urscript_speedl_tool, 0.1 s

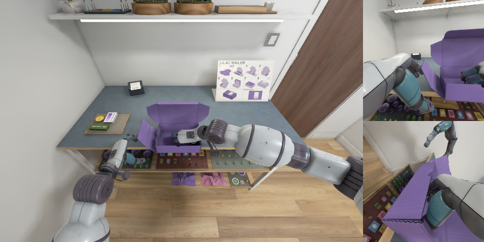R 16 604 468, -9 80 59, -100 -7 -5, 56, tips 21 20 153, 30 96 155, 6 96 155. L -208 551 358, 40 75 52, 36 39 -85, 90, tips 21 -3 153, 29 -113 154, 6 -113 155. Base. Head 0 45. Camera 1449, 0 70 71, 100 0 0

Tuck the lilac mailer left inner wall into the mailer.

speedl(in_tool([0.000, 0.000, 0.000, 0.00, 0.00, 0.00]), a=5) # right
rq_move(168) # right
set_thumb([0.000, 0.000, 0.000]) # right
set_index([0.000, 0.000, 0.000]) # right
set_middle([0.000, 0.000, 0.000]) # right
speedl(in_tool([0.098, 0.011, -0.002, 0.33, -0.60, -0.15]), a=5) # left
rq_move(62) # left
set_thumb([0.000, 0.000, 0.000]) # left
set_index([0.000, 0.000, 0.000]) # left
set_middle([0.000, 0.000, 0.000]) # left
set_base([0.000, 0.000, 0.00])
set_head([0.00, 0.00])
